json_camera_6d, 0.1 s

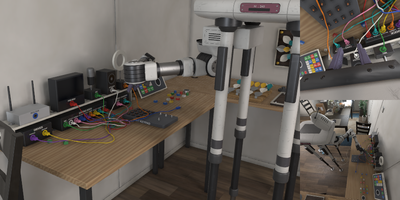R -102 -63 1835, -40 65 64, -72 20 -66, 38. Base. Camera 665, 1 -95 -30
{"arm": {"position": [-0.102, -0.063, 1.835], "rotation": [0.559, 0.733, -0.388, -0.725, 0.204, -0.658], "gripper": 0.038}, "base": [0.000, 0.000, 0.000]}

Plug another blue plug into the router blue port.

{"arm": {"position": [-0.056, -0.075, 1.887], "rotation": [0.529, 0.739, -0.416, -0.763, 0.199, -0.615], "gripper": 0.038}, "base": [0.000, 0.000, 0.000]}
